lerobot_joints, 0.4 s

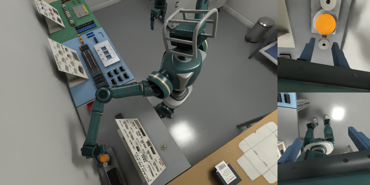R joints 154 35 -111 102 -37 99 -118, 324 -139 1352, 0 0 -100, 0 -100 0, 110. L joints 103 49 97 75 77 77 -151, 99 733 1027, 0 0 -100, 50 87 0, 40. Torso joints 485. Base. Camera -155 575 2004, 32 -31 -90, -76 -65 -5
{"right_j1.pos": 153.6, "right_j2.pos": 35.0, "right_j3.pos": -110.7, "right_j4.pos": 101.9, "right_j5.pos": -37.2, "right_j6.pos": 99.4, "right_j7.pos": -118.3, "right_grip.pos": 100, "left_j1.pos": 102.9, "left_j2.pos": 48.6, "left_j3.pos": 96.8, "left_j4.pos": 75.2, "left_j5.pos": 77.4, "left_j6.pos": 76.8, "left_j7.pos": -151.5, "left_grip.pos": 37, "t1.pos": 485.5, "forward.pos": 0.0, "left.pos": 0.0, "turn_left.pos": 0.0}

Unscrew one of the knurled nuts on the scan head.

{"right_j1.pos": 153.6, "right_j2.pos": 35.0, "right_j3.pos": -110.7, "right_j4.pos": 101.9, "right_j5.pos": -37.2, "right_j6.pos": 99.4, "right_j7.pos": -118.3, "right_grip.pos": 100, "left_j1.pos": 102.9, "left_j2.pos": 48.6, "left_j3.pos": 96.8, "left_j4.pos": 75.1, "left_j5.pos": 77.4, "left_j6.pos": 76.8, "left_j7.pos": -151.4, "left_grip.pos": 15, "t1.pos": 485.5, "forward.pos": 0.0, "left.pos": 0.0, "turn_left.pos": 0.0}
